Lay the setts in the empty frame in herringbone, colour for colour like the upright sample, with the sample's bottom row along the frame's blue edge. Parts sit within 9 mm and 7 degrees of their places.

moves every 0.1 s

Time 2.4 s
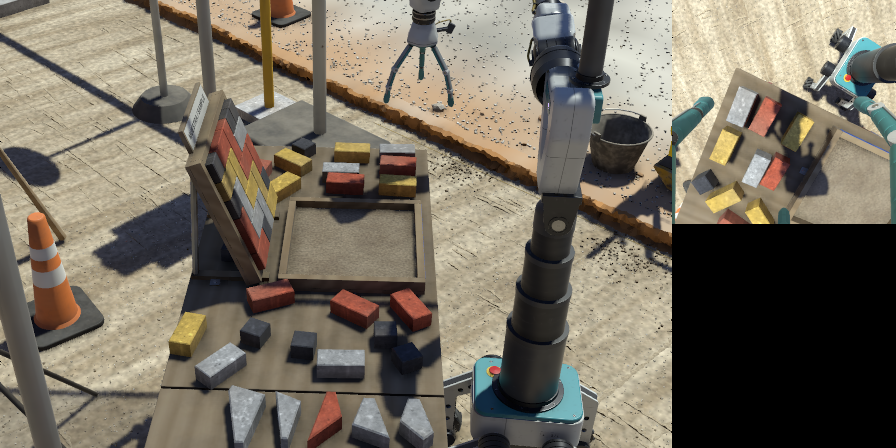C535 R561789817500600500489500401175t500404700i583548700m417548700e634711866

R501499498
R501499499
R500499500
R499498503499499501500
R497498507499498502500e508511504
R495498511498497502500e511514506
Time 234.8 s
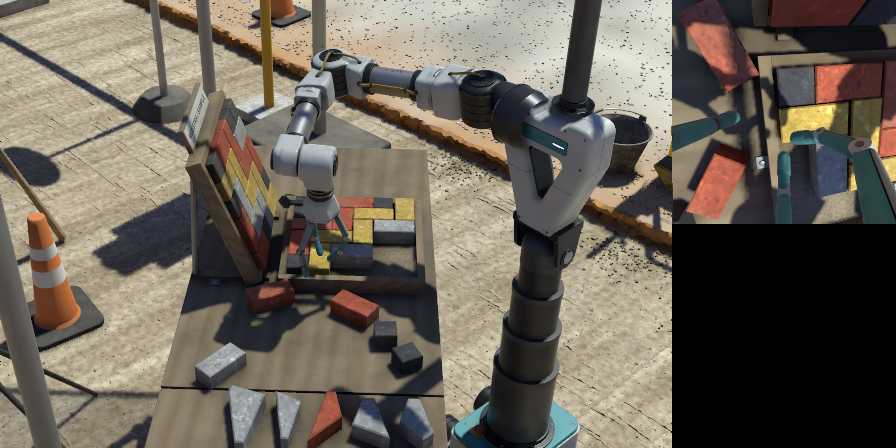C535 R497835693502599517564486576050t500436699i513507699m487507699e506752771

R461502433496541508500
R461502433496541507500e479508445
R461502433496541506500
R460502434496541506500
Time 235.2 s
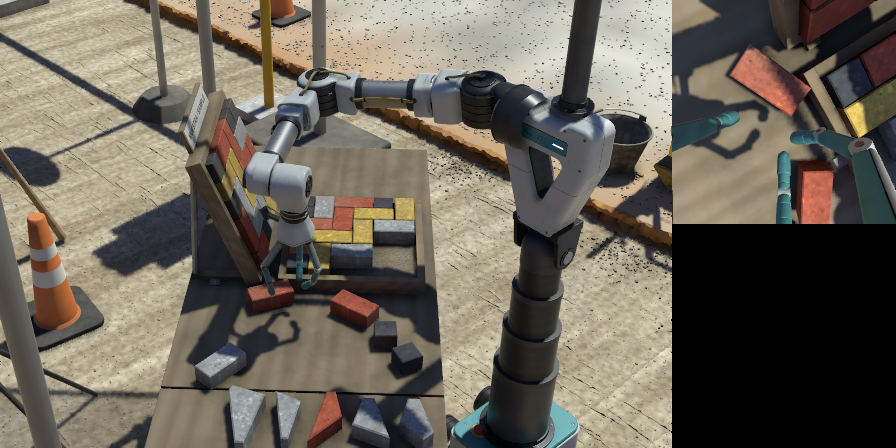C535 R484836671502599512592494539050t500436699i513507699m487507699e498756752

R461501434496541506500
R461501434496541505500
R461499433495541505500
R461499434495541504500
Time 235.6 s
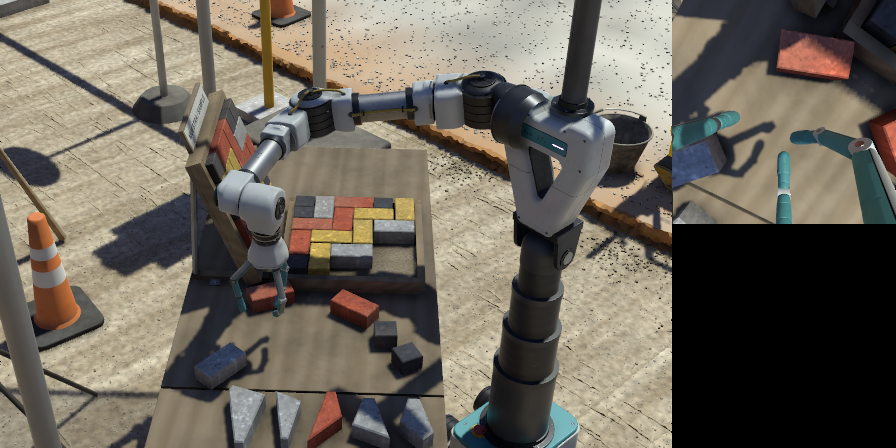C535 R472836651502600508600498500050t500436699i513507699m487507699e495758731

R461499434496541504500
R461499435496541504500
R462499437496540503500
R467499444496535503500
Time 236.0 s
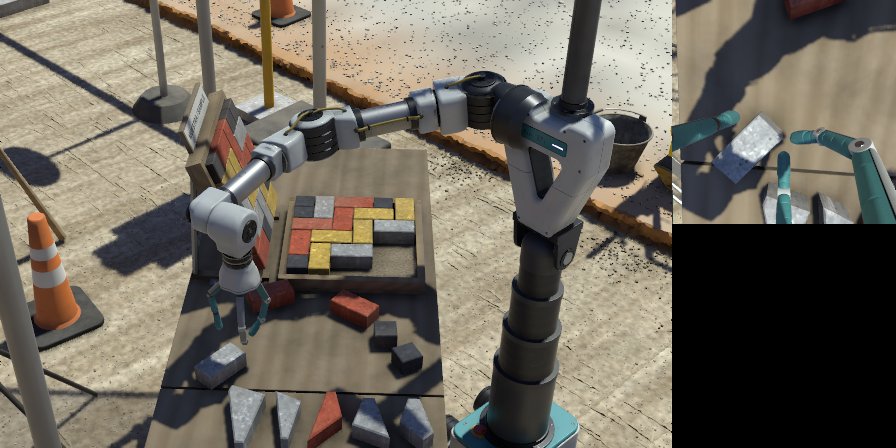C535 R457837627501600503587500450050t500436699i513507699m487507699e496759708

R473499454497529502500
R484499471498518502500
R492499486
hold
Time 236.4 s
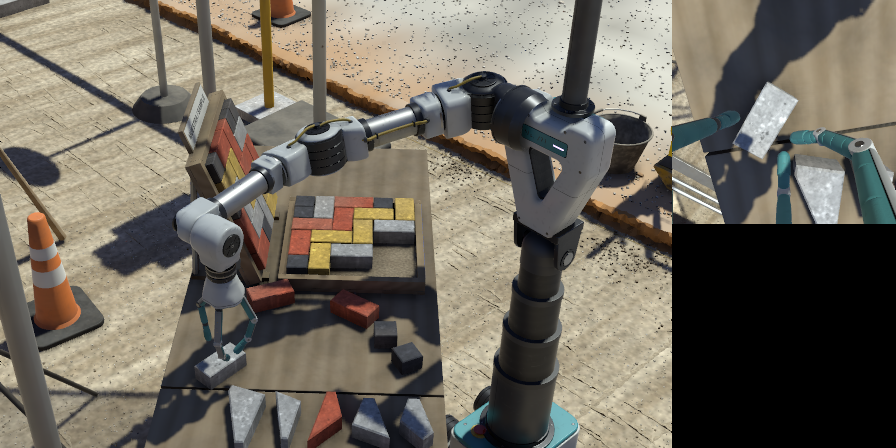C535 R451837617501600501575500434050t500436699i513507699m487507699e500758692

hold
hold
R502498500
R502504500
R501515501500501500500
